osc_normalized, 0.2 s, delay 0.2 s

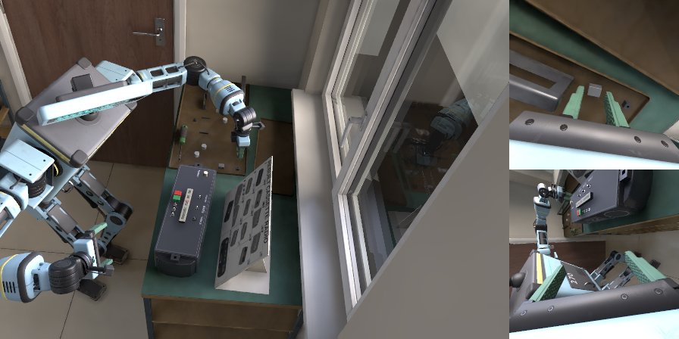R 394 -327 232, -5 85 -52, 37 -47 -80, 108. L 559 405 36, 0 1 -100, 53 -85 -1, 37. Base. Camera 939 -900 1461, -15 65 -75, 92 36 13

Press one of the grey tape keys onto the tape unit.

[0.000, 0.000, 0.000, 0.000, 0.000, 0.000, -0.97, 0.000, 0.000, -0.015, 0.000, 0.000, 0.000, 0.32, 0.000, 0.000, 0.000]
